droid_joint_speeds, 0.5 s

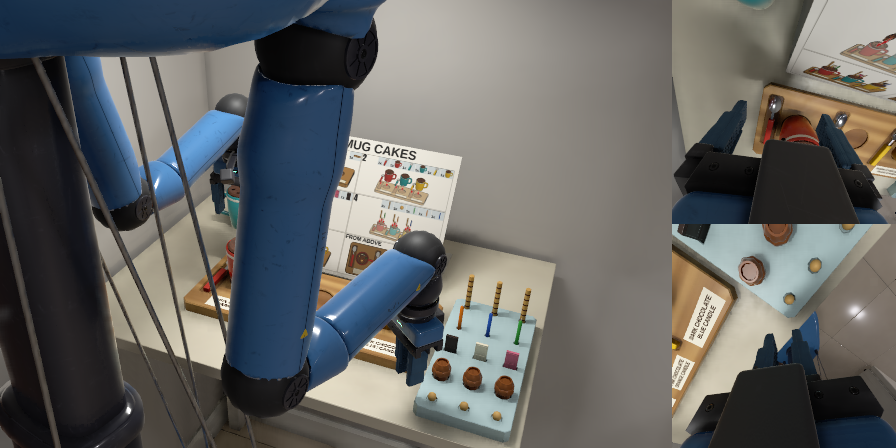R joints 4 -19 115 0 -95 25, 321 -236 88, 2 -1 -100, -50 -87 0, 22. L joints 7 8 96 -1 -102 10, 493 266 137, 5 2 -100, 29 -96 0, 94. Torso joints 845. Base. Camera -432 -582 843, 72 47 -51, 56 -83 3

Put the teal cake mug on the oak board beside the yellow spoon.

[0.00, 0.00, 0.00, 0.00, 0.00, 0.00, 0.76, 0.21, 0.25, -0.34, 0.08, 0.15, -0.90, 0.00, 0.000, 0.000, 0.000, 0.000]
